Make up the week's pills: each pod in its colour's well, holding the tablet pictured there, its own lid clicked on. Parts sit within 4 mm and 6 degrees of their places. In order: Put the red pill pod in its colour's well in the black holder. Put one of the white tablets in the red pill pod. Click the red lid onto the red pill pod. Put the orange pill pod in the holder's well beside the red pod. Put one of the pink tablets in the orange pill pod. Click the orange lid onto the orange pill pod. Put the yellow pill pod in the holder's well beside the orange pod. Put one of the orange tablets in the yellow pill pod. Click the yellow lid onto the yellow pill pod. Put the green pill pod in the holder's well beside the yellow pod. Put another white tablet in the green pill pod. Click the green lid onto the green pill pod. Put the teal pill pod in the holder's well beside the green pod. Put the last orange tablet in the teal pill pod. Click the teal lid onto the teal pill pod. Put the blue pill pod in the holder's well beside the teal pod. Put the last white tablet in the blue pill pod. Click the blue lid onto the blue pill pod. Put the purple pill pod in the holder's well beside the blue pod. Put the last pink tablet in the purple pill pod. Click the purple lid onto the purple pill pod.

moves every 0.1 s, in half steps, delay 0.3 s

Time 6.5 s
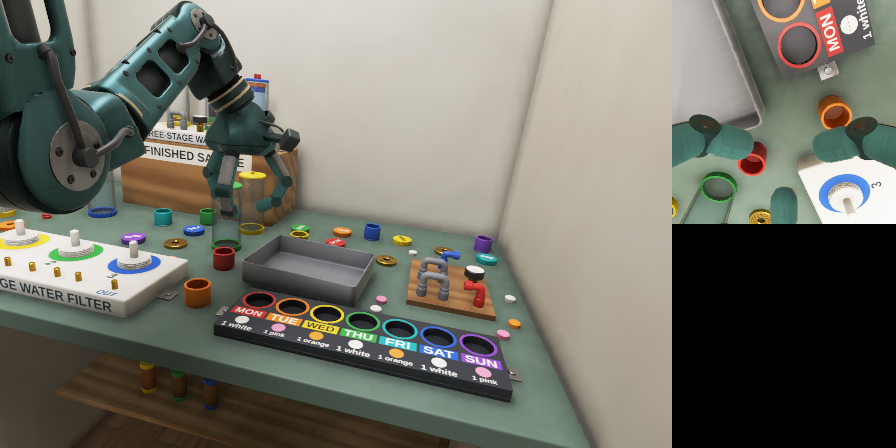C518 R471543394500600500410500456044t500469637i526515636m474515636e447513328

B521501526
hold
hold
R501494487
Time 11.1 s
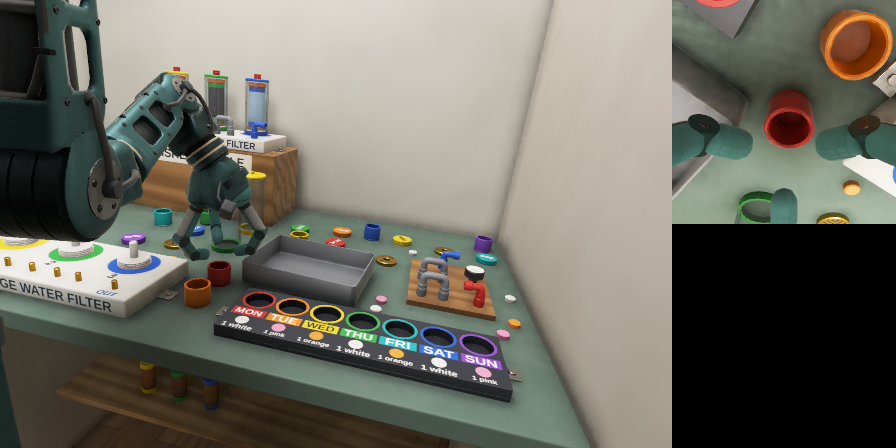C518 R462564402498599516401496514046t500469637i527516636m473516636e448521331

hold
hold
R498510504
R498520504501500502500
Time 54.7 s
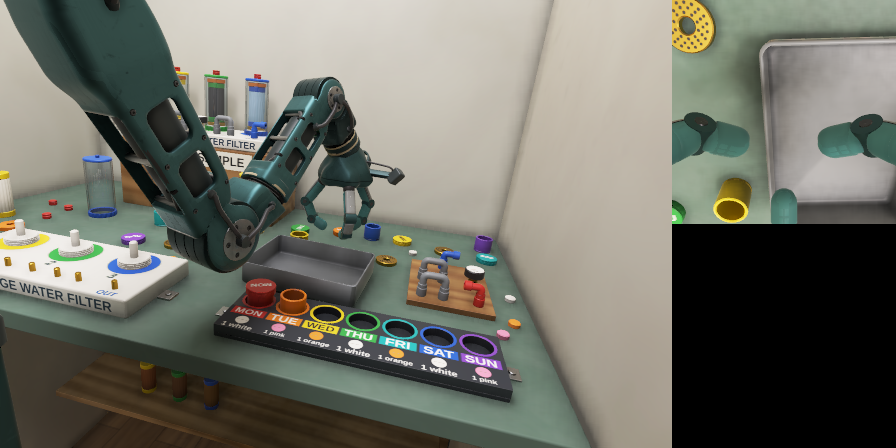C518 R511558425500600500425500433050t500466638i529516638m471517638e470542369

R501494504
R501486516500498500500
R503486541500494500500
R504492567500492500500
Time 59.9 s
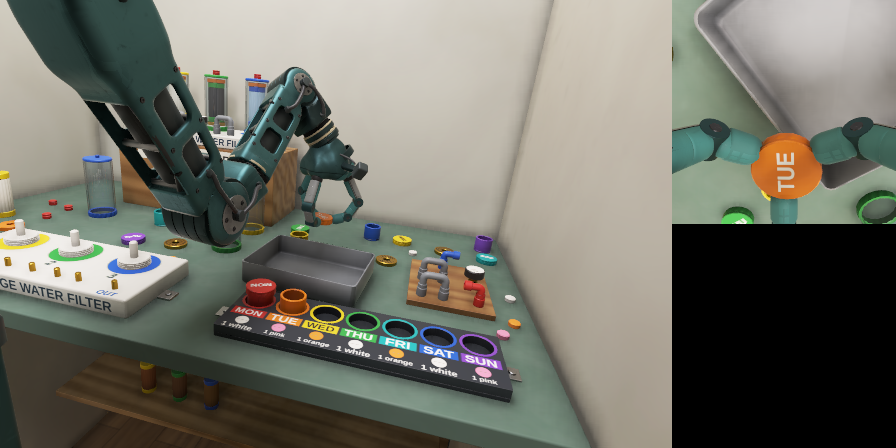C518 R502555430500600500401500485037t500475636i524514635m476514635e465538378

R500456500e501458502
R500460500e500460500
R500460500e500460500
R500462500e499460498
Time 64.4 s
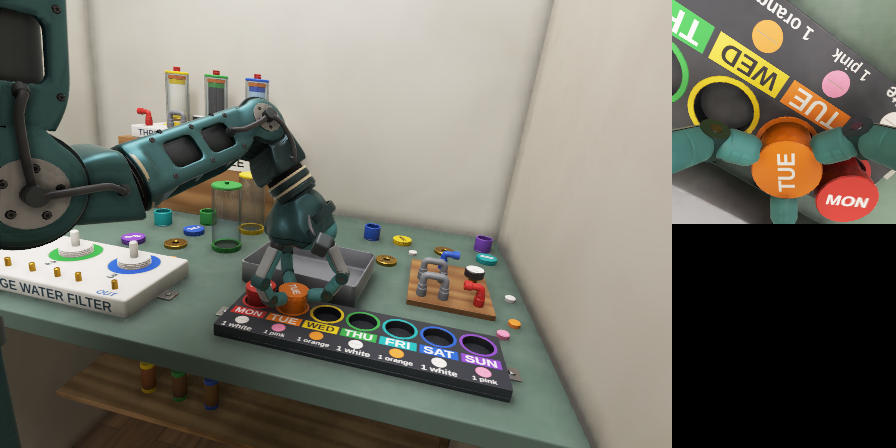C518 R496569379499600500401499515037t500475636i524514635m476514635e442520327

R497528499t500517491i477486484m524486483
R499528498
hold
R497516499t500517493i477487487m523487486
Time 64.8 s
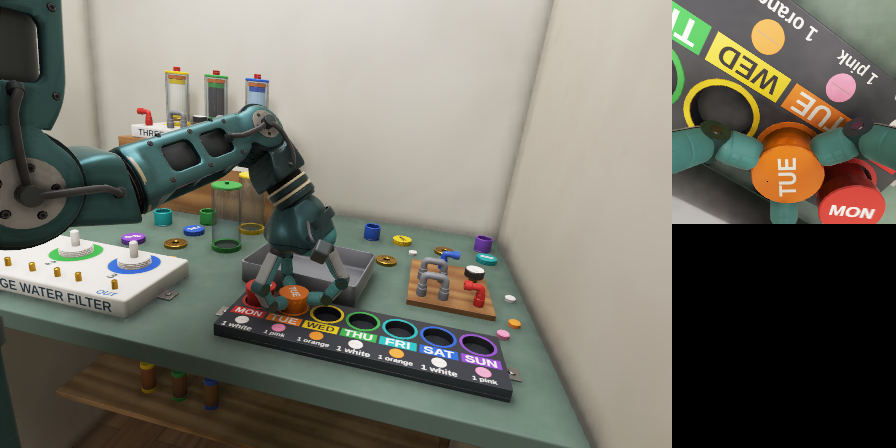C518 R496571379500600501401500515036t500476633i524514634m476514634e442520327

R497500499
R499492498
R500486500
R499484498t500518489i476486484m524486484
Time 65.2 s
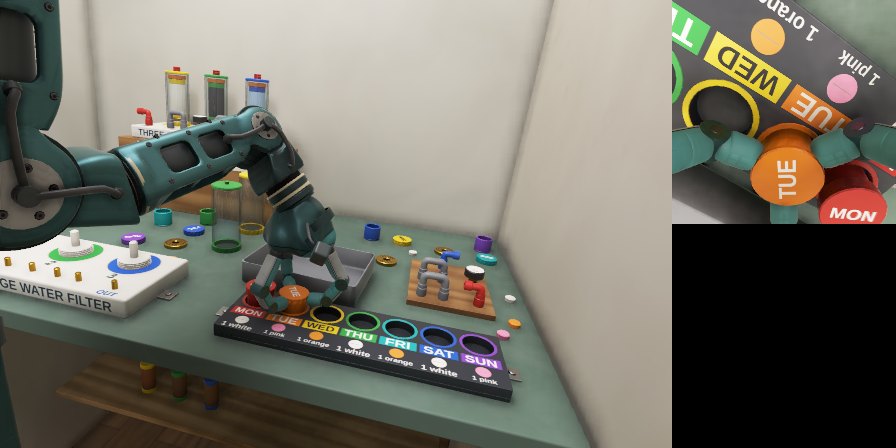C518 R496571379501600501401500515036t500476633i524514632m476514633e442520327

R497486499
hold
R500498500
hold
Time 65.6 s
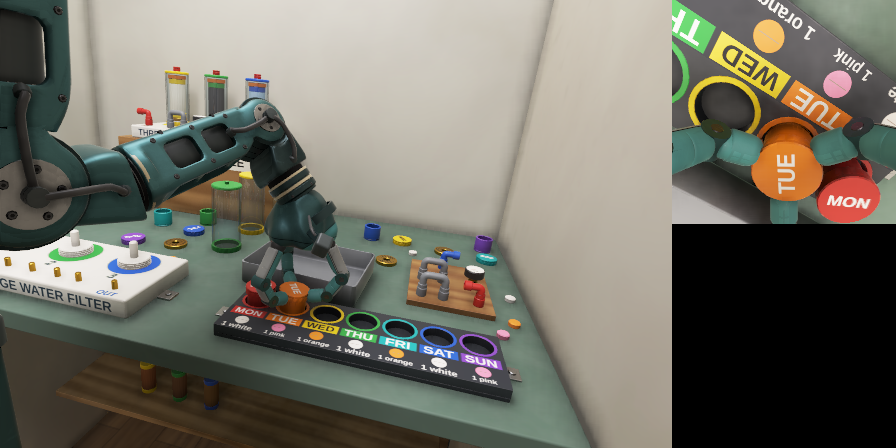C518 R496569379499600500401499515036t500476636i524514634m476514634e442520327

hold
hold
R500506500499500496500
R501512502497500492500t500514491i481489488m519489488
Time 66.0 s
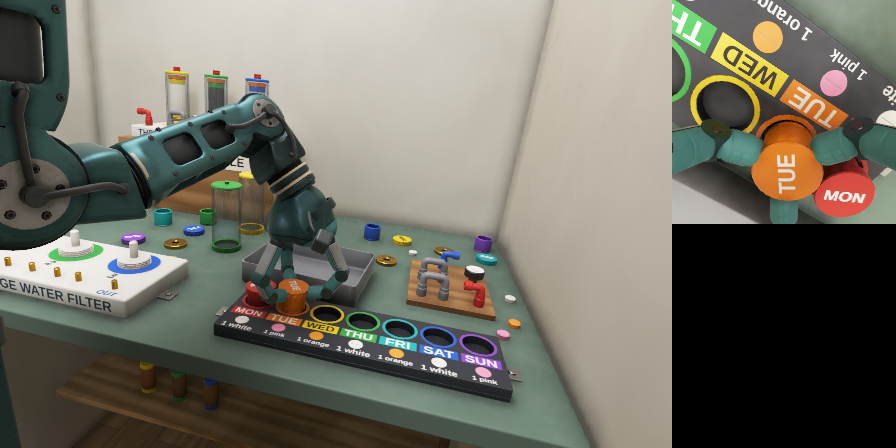C518 R496568379499600500401499515036t500476635i524514634m476514635e442520327

R499512503t500505497i493496497m507496497
R499508503t500499500i499500500m501500500
R500504500t500499500i500500499m499500500
Rt500498500i500500499
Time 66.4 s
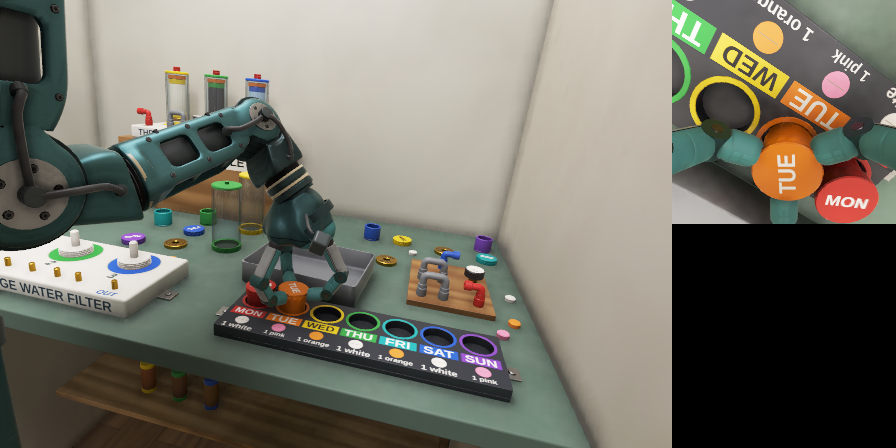C518 R496569379502600499401502515036t500476635i524514634m476514635e442520326

Rt500498500i501500500m499501500
R500498500t500496500i502501503m497501502
R499486503t500496500i503502504m497502503
R499474510500502500500t500500499i501500500m499500500
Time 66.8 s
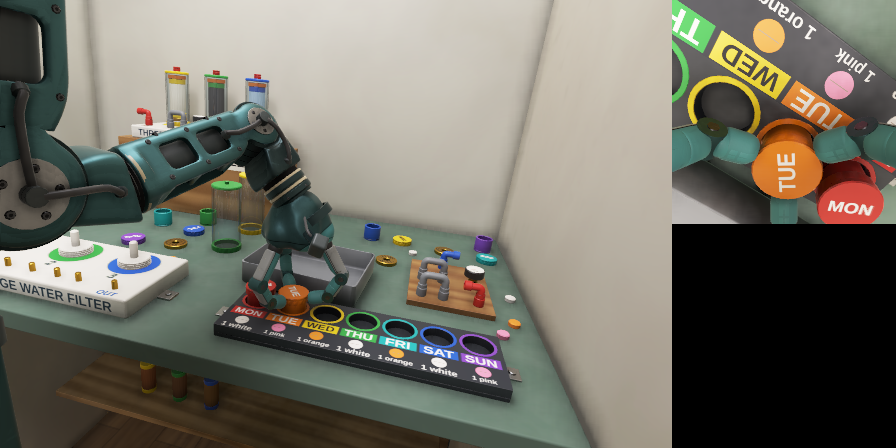C518 R496570379503600499401503515041t500473636i526515635m474515636e443520326

R497464536502504499500t500499500i499499498m501499498
R497460564503506501500i499499498m502499498
R494468593504512502500
R493480615505518504500t500499501i500500501m500500501
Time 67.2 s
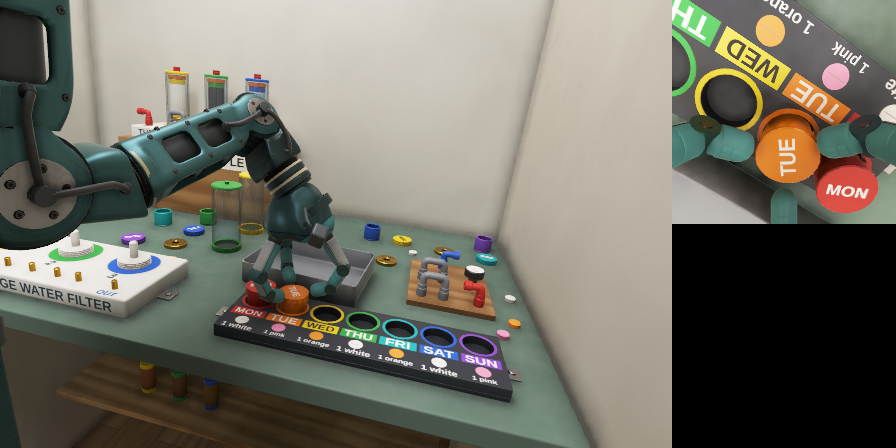C518 R496566380503600499401503516046t500470635i528516637m472516637e443520327

R492490625505522504500
R491496626507526503500
R489500625507530503500
R489504625505532504500
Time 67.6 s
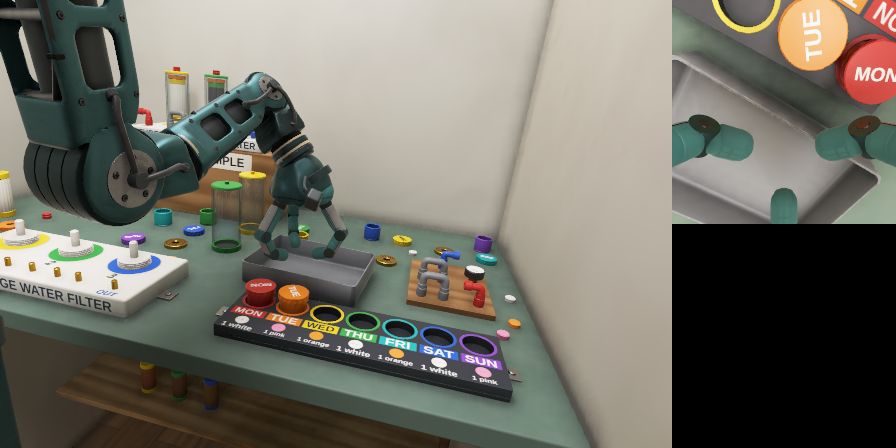C518 R494560402502600502404501526045t500469636i527516636m473515636e451520343

R491510619505532504500
R493516608505530504500
R496518584505526504500
R496520558504518502500
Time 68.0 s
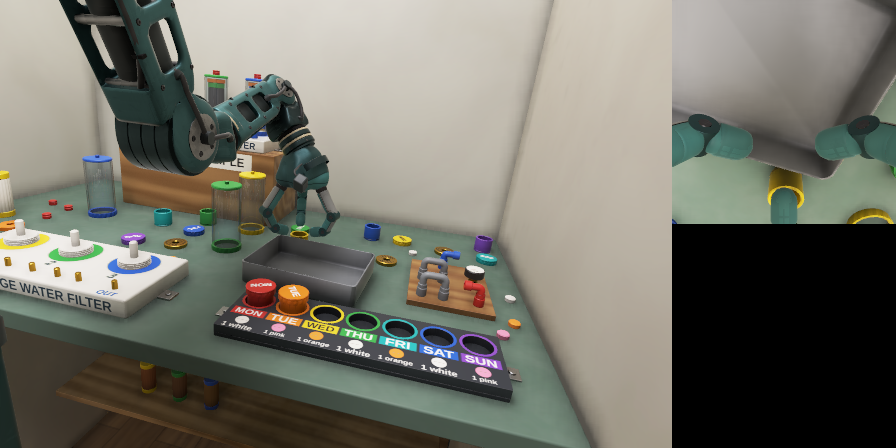C518 R492561429500600505412498547046t500469637i527516637m473516637e457513368

R497520531504510502500
R499518513
R499512503500502500500
hold
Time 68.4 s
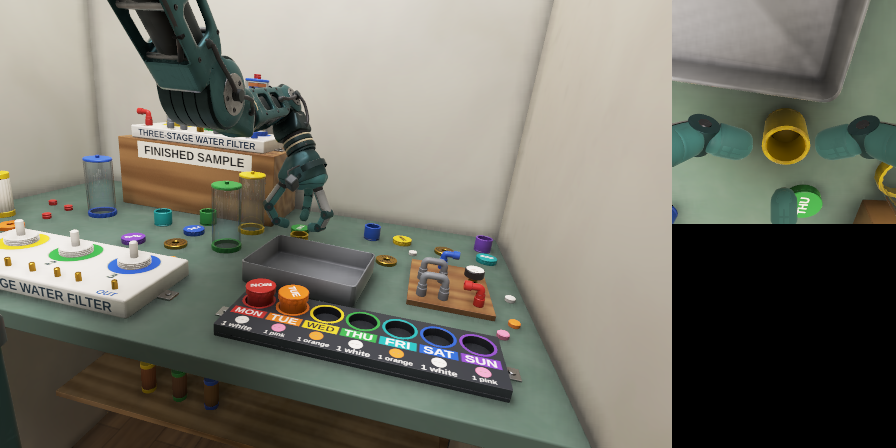C518 R490565446500600508421495561046t500469637i527516637m473516637e461501387

R500502500
hold
hold
R501510497
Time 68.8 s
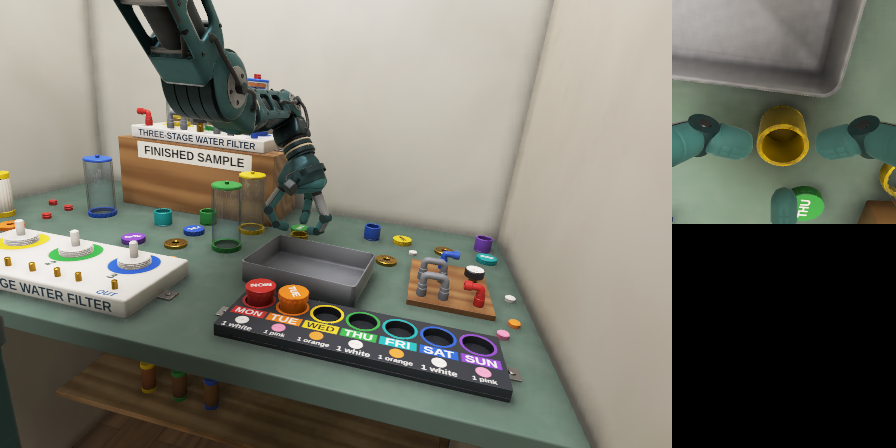C518 R490567447499600508422494562046t500469637i527516637m473516637e461499390

R501518497
R500524500
R500524500t500501500i497499500m503498500
R500518500t500503500i495497500m505497500
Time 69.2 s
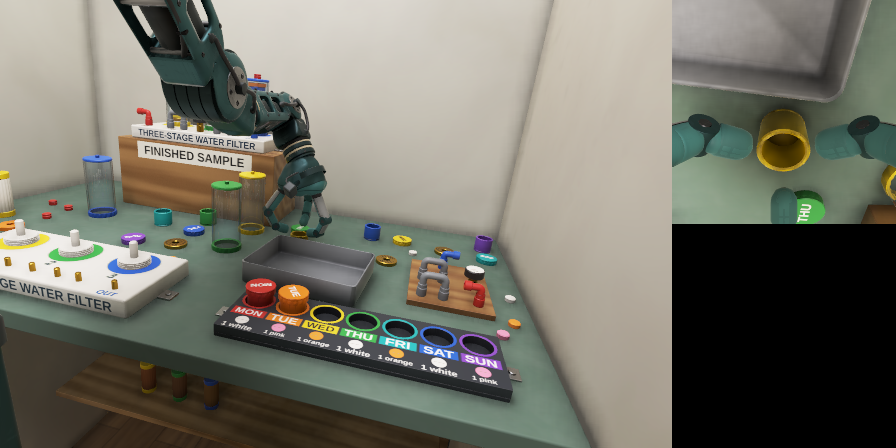C518 R490568447499600508422494562046t500469637i527516637m473516637e461499390

R500510500t500506500
R500504500i495497500m505497500
Rt500504500i495497500m505497500
R500498500t500501499i497498498m503498498
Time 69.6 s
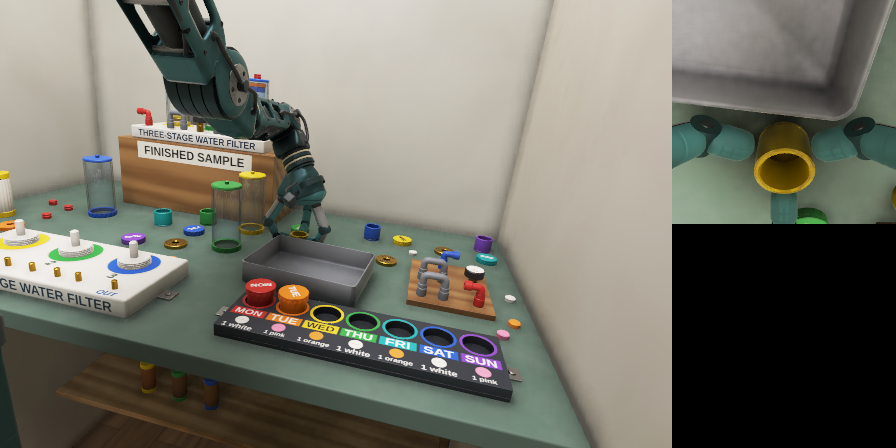C518 R490573447499600508422494562040t500471637i524514637m476514637e462498391

R500494500t500506496i490494493m510494493
R500482500t500512492i483490487m516490487
R501468497t500513492i482490487m518490487
R504454488500496500500m516490489
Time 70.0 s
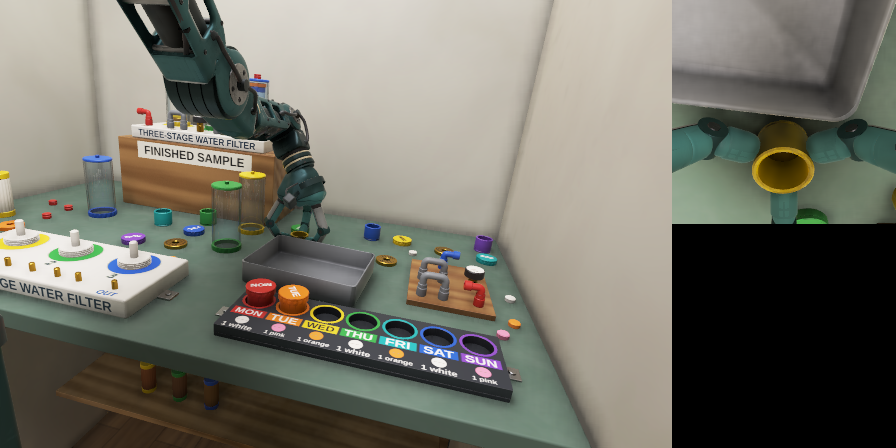C518 R490573447499600508422494562034t500474637i521512637m479512637e462498391

R507444471500492500500
R513440443500484500500
R519446417500478500500
R526460394500474500500
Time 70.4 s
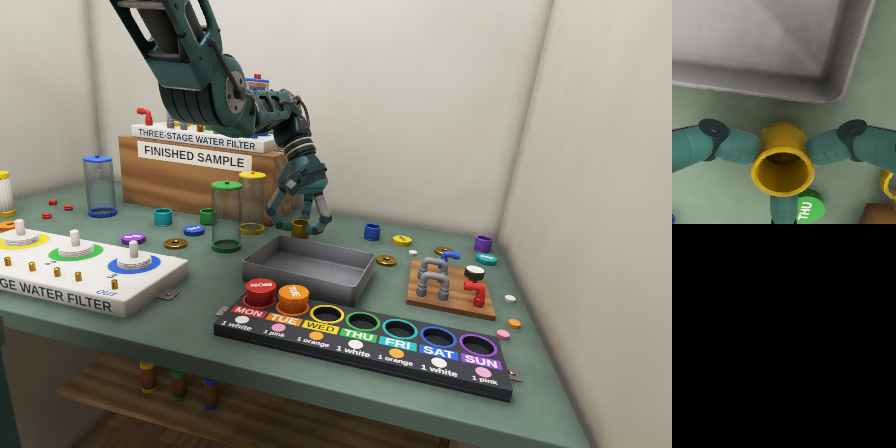C518 R491565445499600509421494561032t500475636i521512636m480512635e461500388

R527478381500474500500
R528492376499474498500
R531500376497476499500
R530506379497478499500
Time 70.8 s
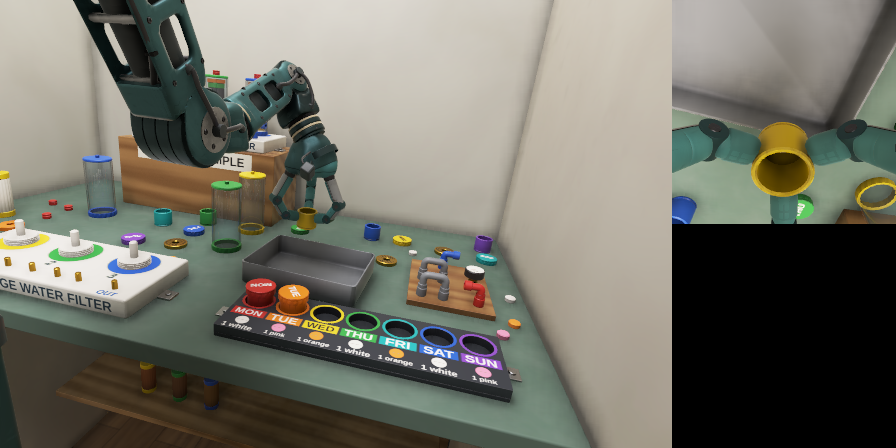C518 R495555426498600509412494547032t500475636i521512636m480512635e460511372

R528512380500482500500
R527520386500486500500
R525528397499490498500
R519534417497492499500
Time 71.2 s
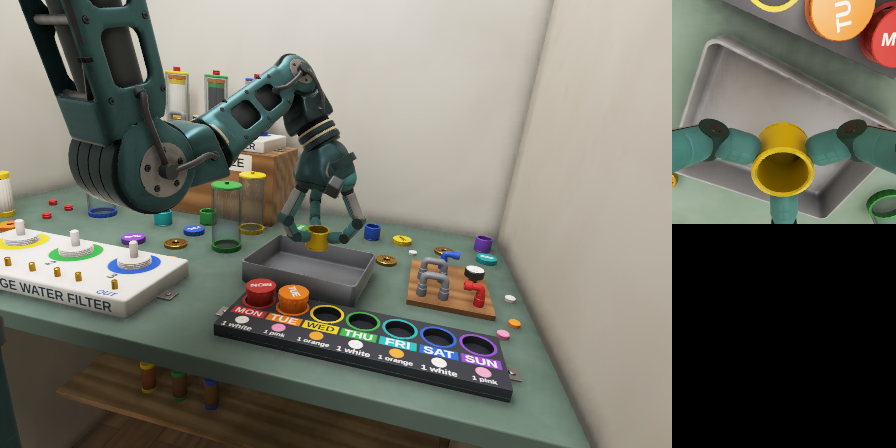C518 R502555399497600508405494531032t500475636i521512636m480512635e456519350

R513538441
R508536466
R503528486i483489487m516491490
R501516497
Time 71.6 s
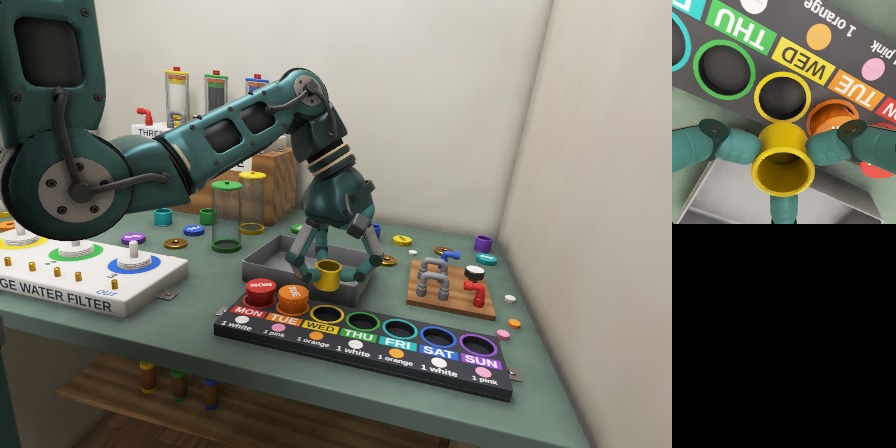C518 R507561379496600508403494524032t500475636i521512636m480512635e448520335

hold
hold
hold
hold
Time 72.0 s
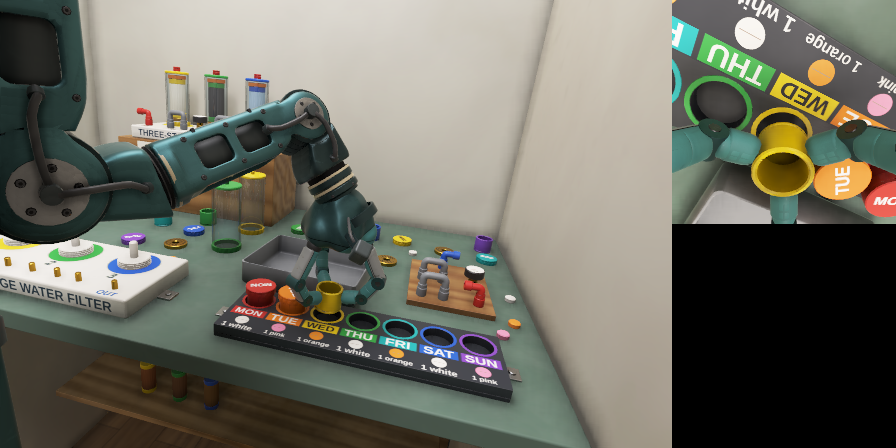C518 R508566376496600507403494524032t500475636i521512636m480512635e445520332

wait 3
R501504502496498498500
R501510502494498494500
R501518502495500496500t500513492i483489487m515491491
R500524500i483489487m515491491
R500522500i483489487m515491491
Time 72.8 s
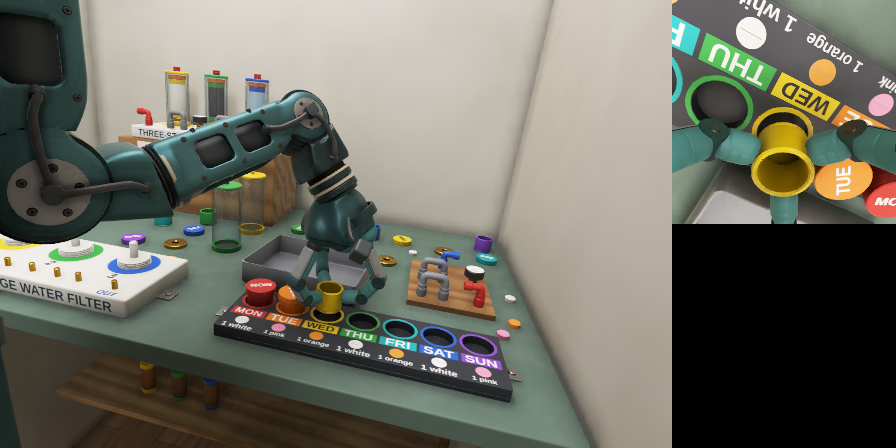C518 R508566376497600506403495524032t500475636i521512636m480512635e445520332

R499516498t500510494i487491491m512493494
Rt500503498i495497497m504497498
Rt500499500i500500501m499500500
Rt500498500i501501500
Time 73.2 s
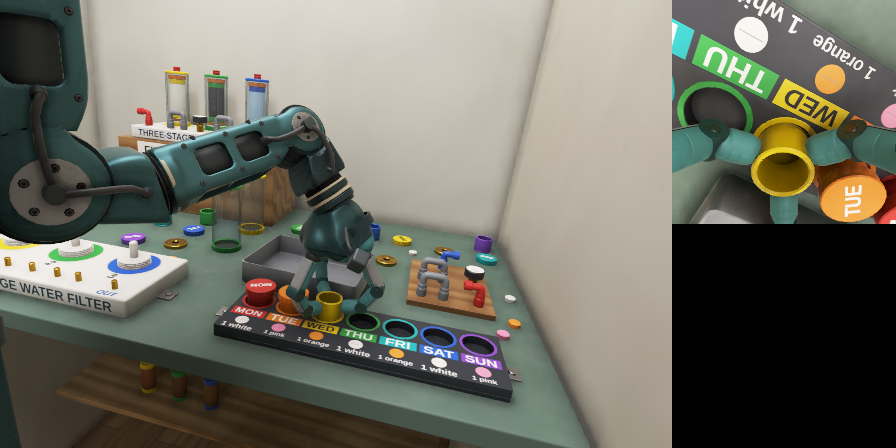C518 R508571376498600504403497524032t500475636i521512636m480512635e445520332

Rt500498500i502501500m499501500
Rt500498499i502501499m498501499
Rt500497500i503502500m497502500
Ri502501500m498501500
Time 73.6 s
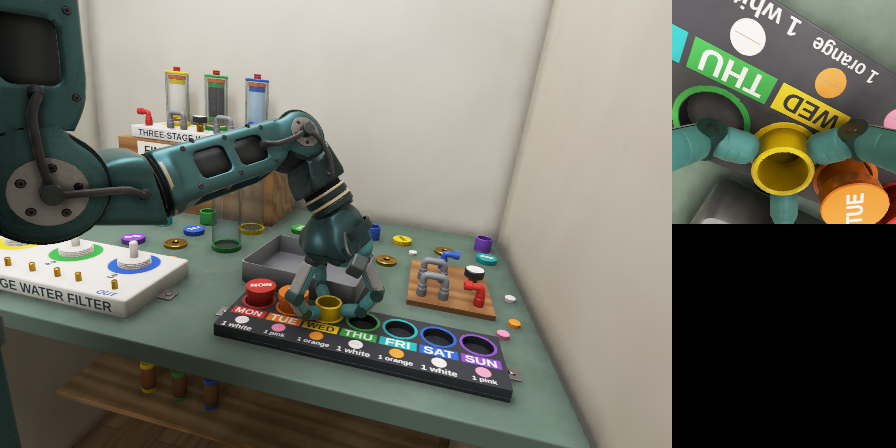C518 R508572376498600504403497524035t500473636i522513637m478513636e445520332

Ri502501500m498501500
Rm498501500
Rm498501501
hold
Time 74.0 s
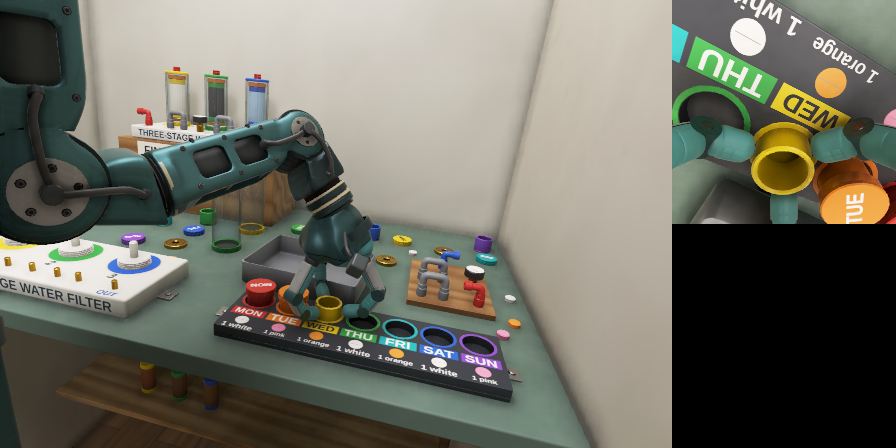C518 R508572376498600504403497524042t500470636i525514636m476514636e445520332

hold
R500486500t500495505i506504507m494504507
R494470502500498500500t500490512i510506513m490506513
R475456502501494497500t500484515i515508514m486508514
R455446504500486493500t500483510i516509509m485509509
R425444509499474488500t500482505i516509504m485509504
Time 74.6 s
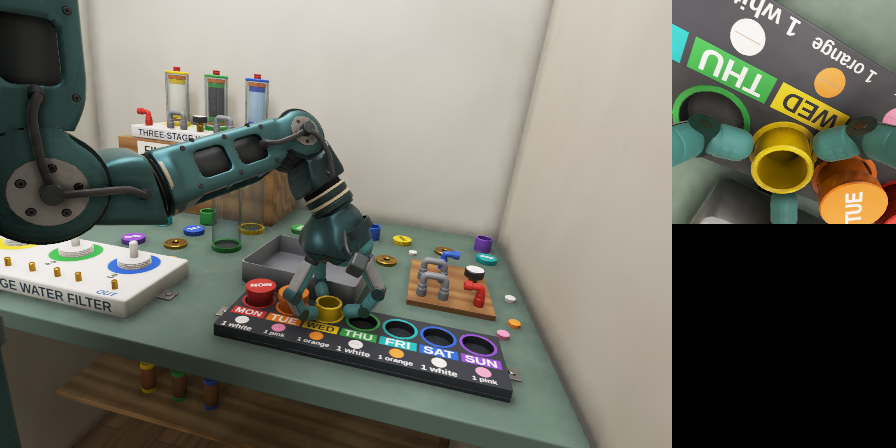C518 R508571376498600504403497524046t500468637i527515638m473516638e445520332

R400450516500464486500t500485501i514508501m486508501
R391464524498456482500i509505501
R395476534498450482500t500494499m495503500
R398488546495446482500t500497500i502501500
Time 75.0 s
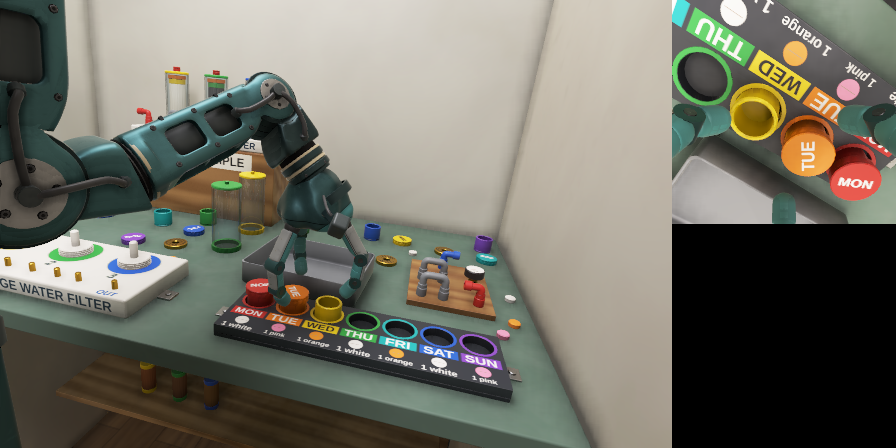C518 R498560377503600504401503513088t500448653i546526652m455526652e441520326

R400498555492442481500
R401506568489442481500
R405510578489446481500
R411516583491454482500
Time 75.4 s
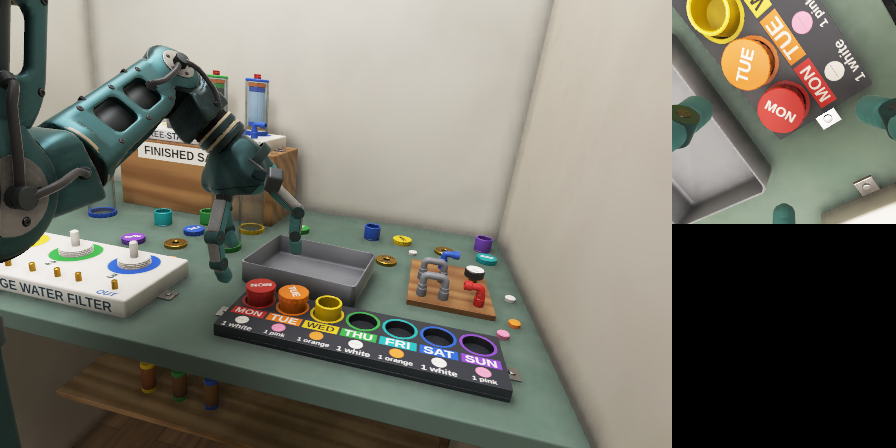C518 R476553384517598505404517477109t500437652i554531653m446531652e447518314

R424522584489462483500
R442528575491472487500
R459530558496482491500
R476528535499490496500
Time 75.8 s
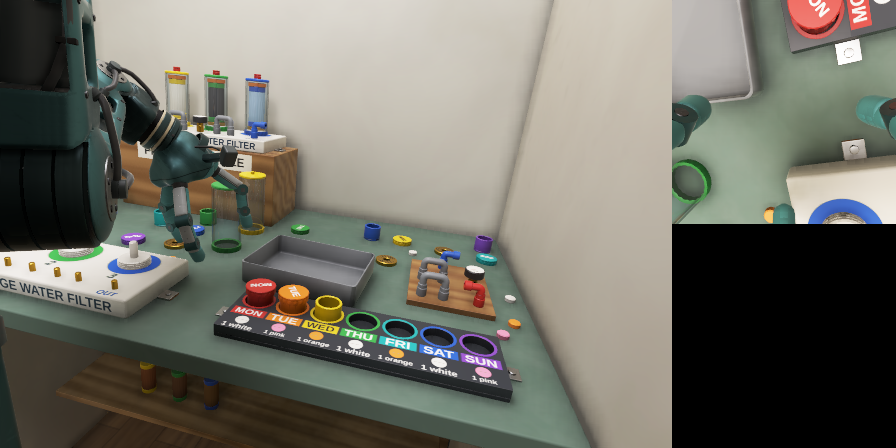C518 R456555399530595507424528441110t500436652i555532652m445531652e451520326

R489526517
R498516504500498500500
R501506502
hold
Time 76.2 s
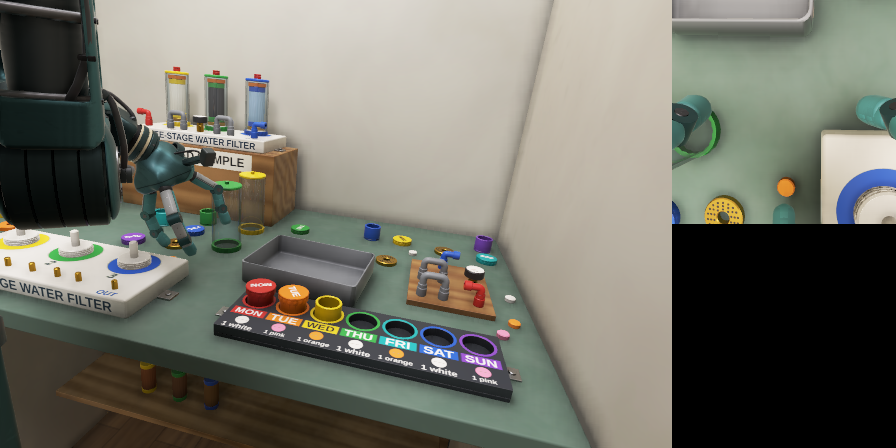C518 R447561412537593507436531429110t500436652i555532652m445531652e446520338

R500500500
hold
R499506498
R499512498
R500514500
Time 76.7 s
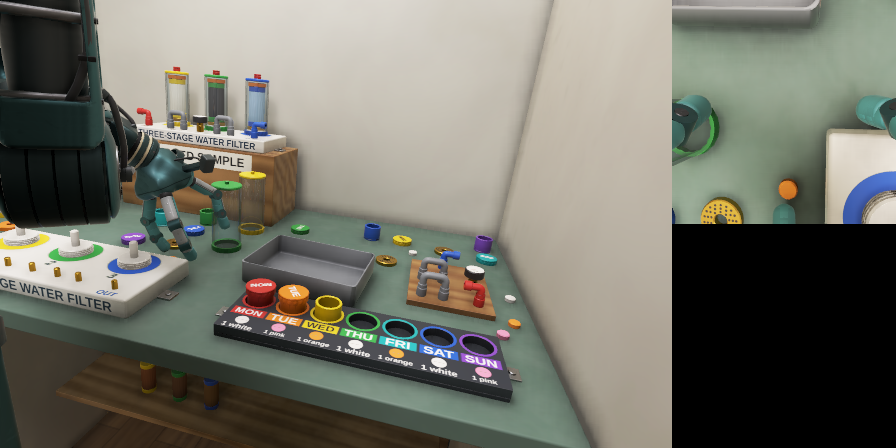C518 R446563413537593508437531429110t500436652i555532652m445531652e446520338

R500514500
R500510500
R500506500
R506504498
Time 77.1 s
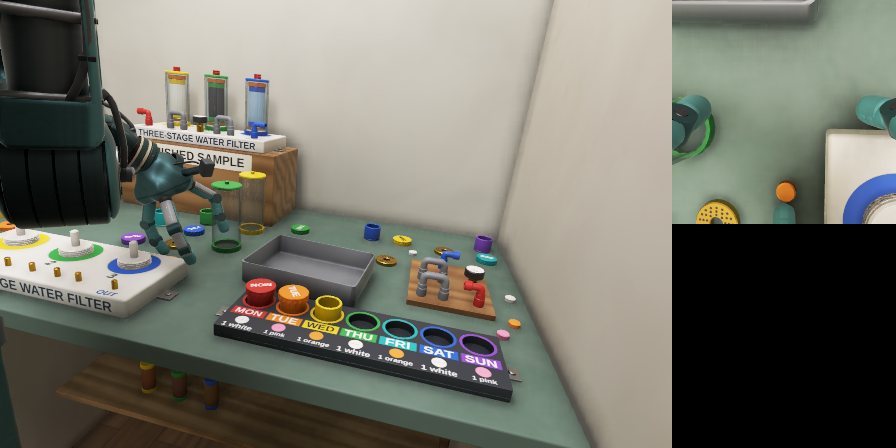C518 R446565413537593508437531429110t500436652i555532652m445531652e446520338

R514502496
R523500494
R527500494
R529500493
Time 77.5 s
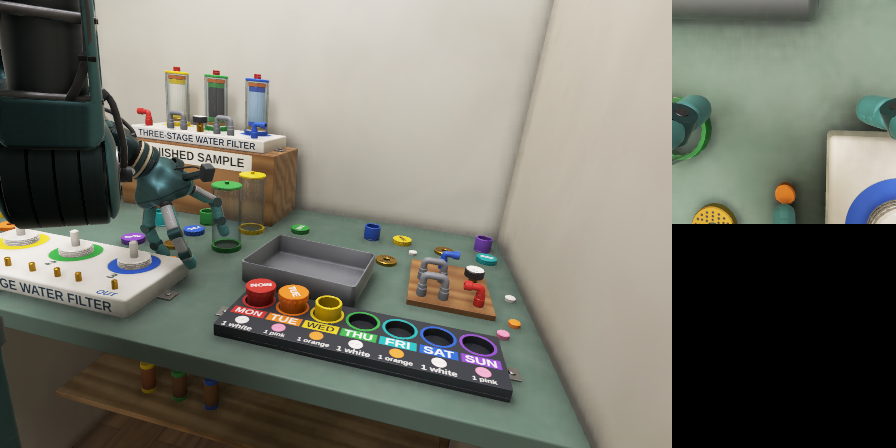C518 R447567413537593508437531429110t500436652i555532652m446531652e446520338

R531500492
R531500492
R529500493
R526500492
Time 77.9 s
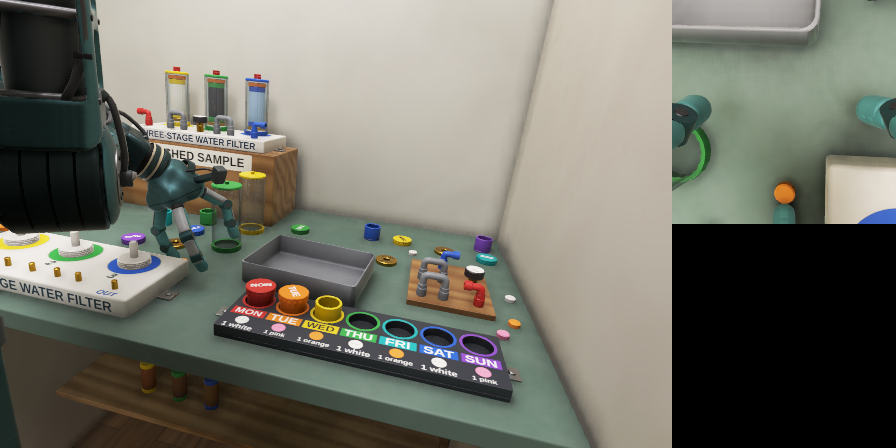C518 R452567411537593507437531429110t500436652i555532652m446531652e448520334

R523500494
R513492498
R504484499
R498480501498500501500
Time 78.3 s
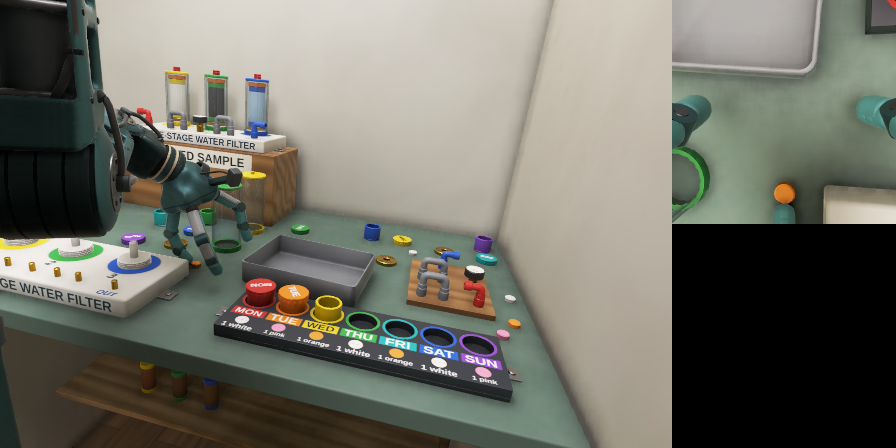C518 R458567410536593507437531429110t500436652i555532652m446531652e449520331

R496480501498500504500t500504500i498499500m502499500
R486484504497496517500t500510500i493496500m506496500
R475490509493494529500t500513500i489494500m511494500
R468502514491492537500i489494500m511494500
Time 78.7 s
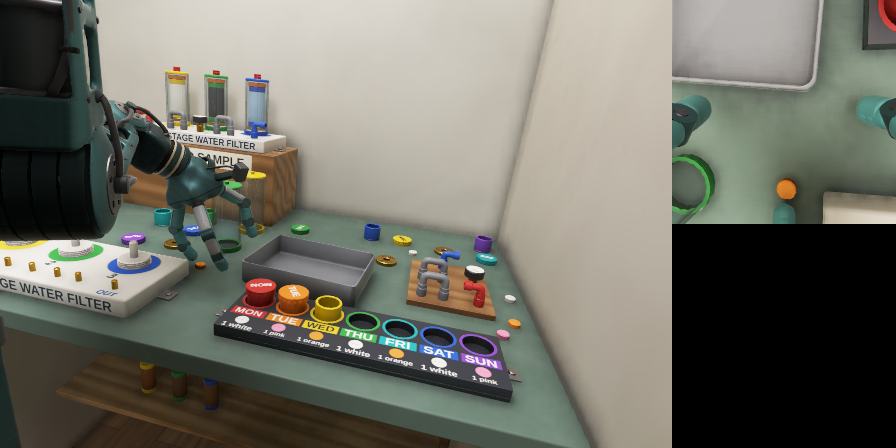C518 R460564409536593507437530429110t500436652i555532652m446531652e449520330

R465516516491490540500i489494500m511494500
R472534512493492533500t500503500i490494495m510494495
R481544508496496522500t500504500i490494491m510494491
R491540504498498511500t500510495i490494486m510494486
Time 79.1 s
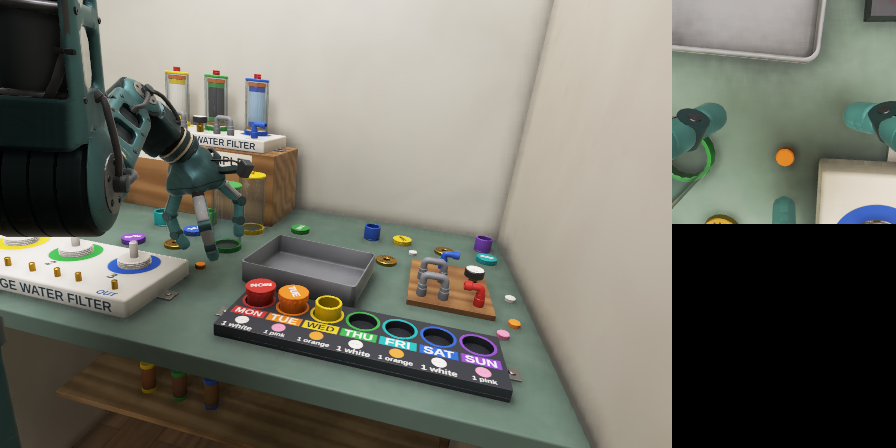C518 R455563411518598504435515425088t500449652i545526652m455526652e448520332

R497528502t500512490i490494488m510494488
R500516500t500511488i490494493m510494493
Rt500512489i491495498m509495498
Rt500509493i495497499m505497499
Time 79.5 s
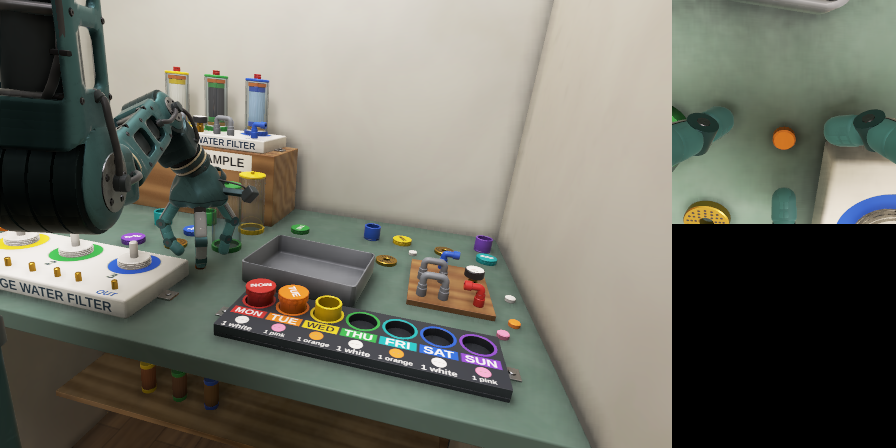C518 R450571413500600500437500422063t500454651i532518644m468518644e448520334

Rt500507497i496497500m504497500
Rt500505499
Rt500506500i498499500m502499500
Rt500499499i497498499m503498499
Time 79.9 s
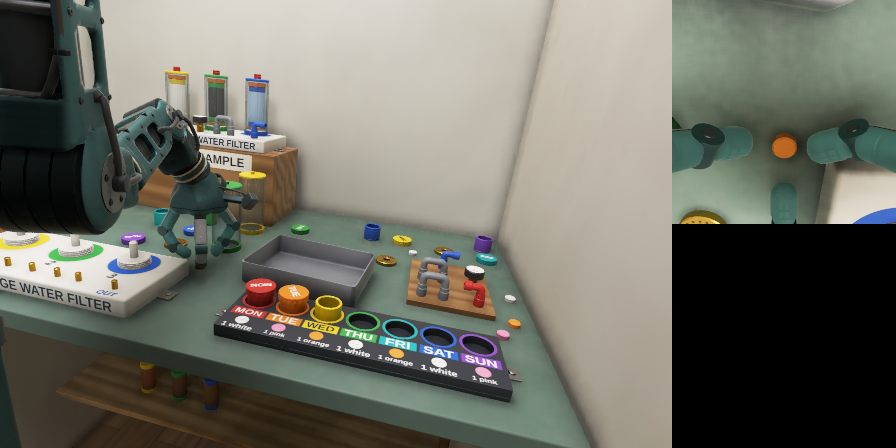C518 R450573413500600500437500422036t500470638i521512637m479512637e448520334

R500504500t500500498i495497497m505497497
R501510497t500500499i499500500m501500500
R501516497t500504499i498499498m502499498
R502516499t500502501i500500501m500500501
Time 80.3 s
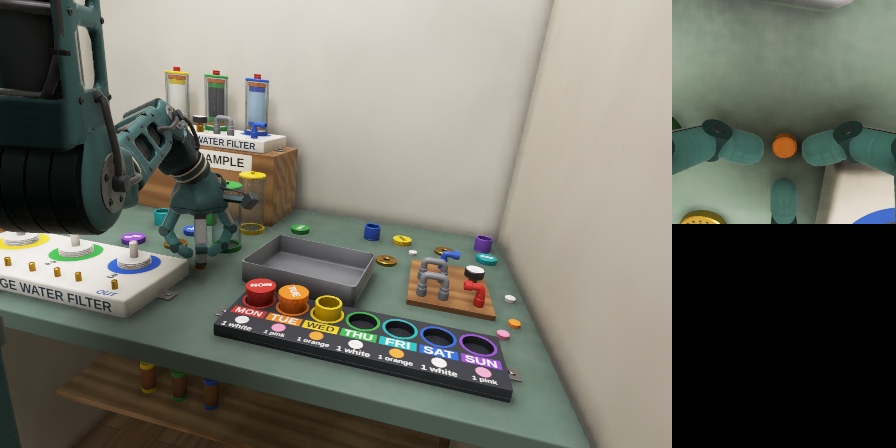C518 R450573413500600500437500422028t500476637i519511637m481511637e448520334

R500512500t500505501i497498501m503498501
R500506500t500505501
R500504500i496498501m504498501
Rt500505500i496498500m504498500
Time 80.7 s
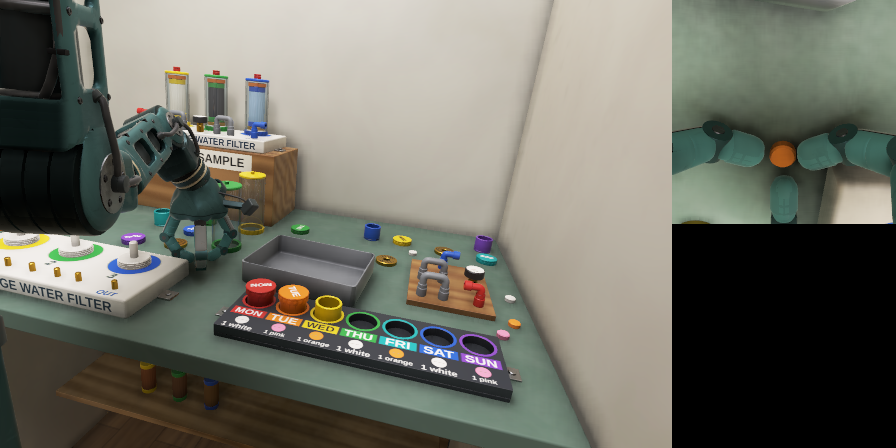C518 R450576412500600500437500422024t500477635i516509635m484509635e448520333

Rt500504500i496497500m504497500
Rt500504500i500500499m500500499
R500498500t500501499i497498498m503498498
R500496500t500502497i495497496m505497496
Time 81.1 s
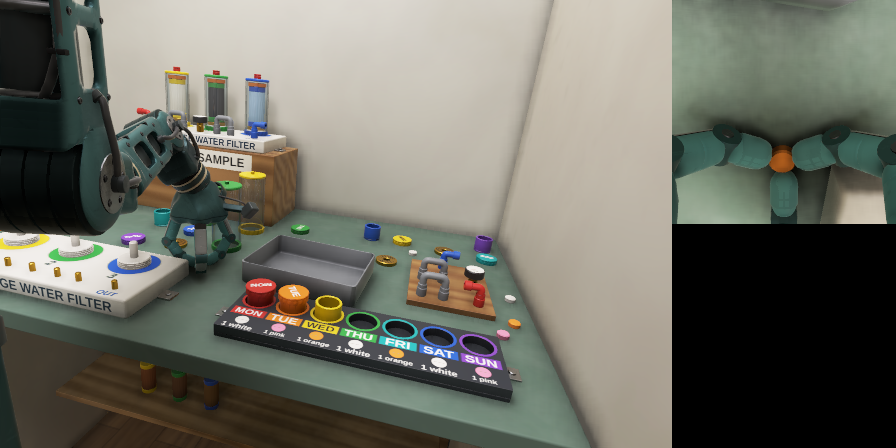C518 R450577413500600500437500422015t500483636i513507637m487507637e448520333

R502486499t500501498
R503472498500502500500t500504498i494497497m506497497
R518456488500508500500i494496496m506497496
R539444476500518500500t500505497i493496496m507496496
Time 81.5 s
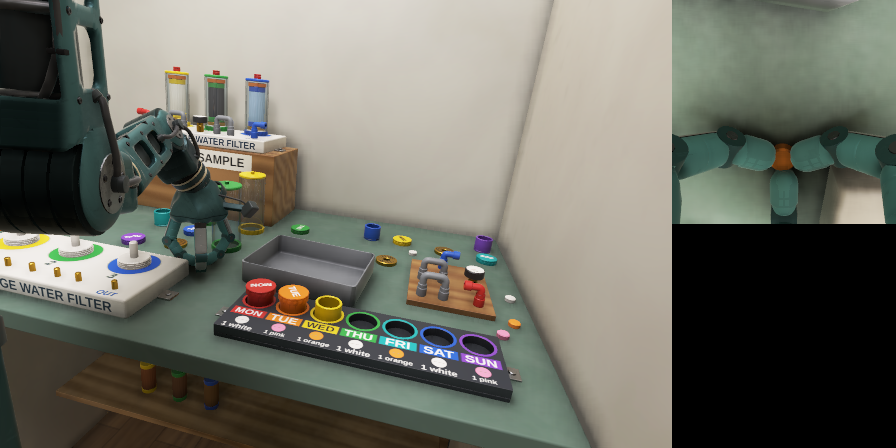C518 R450576412500600500437500422013t500484636i512507636m488507636e448520333

R564444460500530500500t500506496i492496495m508496495
R586452445500542500500
R599466436500550500500t500507495i491495493m509495493
R603480434499554498500
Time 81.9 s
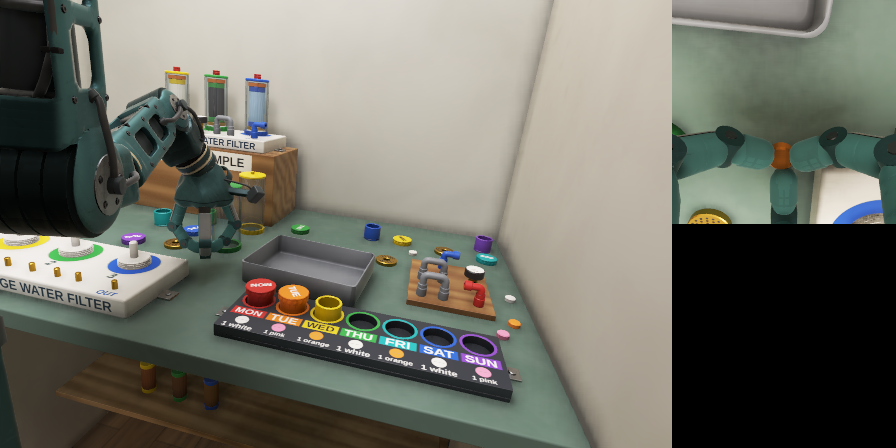C518 R454567410500600500432500426012t500484637i512507637m488507636e448520332

R604490433499556498500
R606498432499558498500
R602506437499558498500
R595508441499554498500
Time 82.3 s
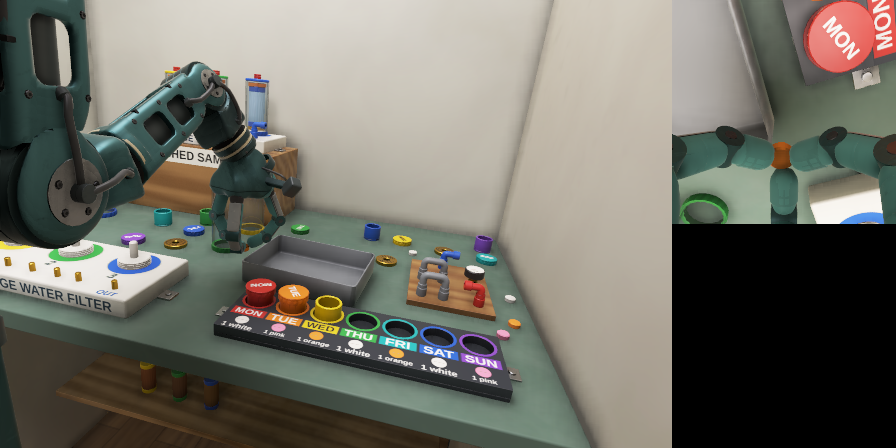C518 R474559397499600501411500454012t500484637i512507637m488507637e446520327

R584512446497544499500
R571516455499536498500
R549522470498526497500
R531528482498514497500
